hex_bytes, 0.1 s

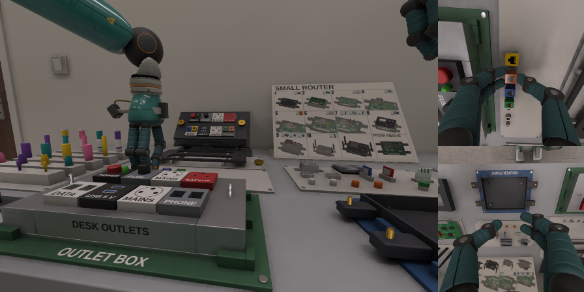R 264 -82 202, 0 100 0, -99 0 11, 30, tips 0 -24 146, 12 23 147, -12 23 147. L -146 102 372, 0 100 0, 15 0 99, 15, tips 0 17 145, 12 -15 147, -12 -16 146. Base. Camera 134, 0 16 99, 100 0 0

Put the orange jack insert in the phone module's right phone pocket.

800800800800800800C188008008008008008008008008007E17DE752800800800FFB8007F38028008167FC800800800800800800
